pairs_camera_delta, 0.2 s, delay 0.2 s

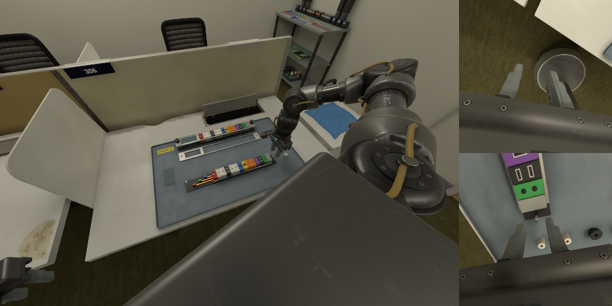R 230 -5 770, 0 61 79, -34 -75 57, 34. L -465 315 364, 0 60 80, 81 -47 36, 42. Base. Head -36 53. Camera 688, 0 -60 -80

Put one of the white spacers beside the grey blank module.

R: position x=+64 y=-10 z=+20 rotation rx=-0.1 ry=+0.1 rz=+0.0 | L: position x=+0 y=+0 z=+0 | base forward=+0 left=+0 turn_left=+0.0
